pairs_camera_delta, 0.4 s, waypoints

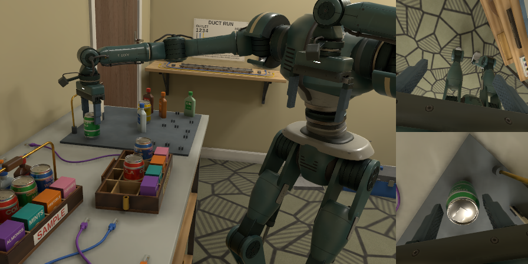R -365 -48 1208, -5 94 35, -70 -29 66, 67. L 260 -51 788, -6 93 35, -66 -30 68, 110. Base. Camera 1304, 6 -93 -35

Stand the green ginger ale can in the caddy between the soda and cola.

R: position x=+0 y=+0 z=+1 rotation rx=+0.0 ry=-0.2 rz=+0.5 grip=-5 | L: position x=+0 y=+0 z=+0 | base forward=+0 left=+0 turn_left=+0.0
